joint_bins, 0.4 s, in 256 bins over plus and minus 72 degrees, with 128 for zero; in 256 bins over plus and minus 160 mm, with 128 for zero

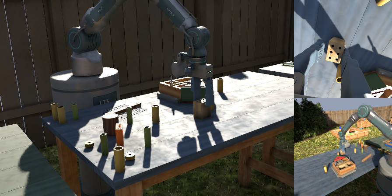R joints -7 47 87 0 46 -74, 649 78 820, 0 0 -100, -99 15 0, 52. Torso joints 126. Base. Camera 1367 -916 1191, -68 68 -28, 71 70 -5

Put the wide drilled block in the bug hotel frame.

128 128 127 128 128 128 34 128 128 128 128
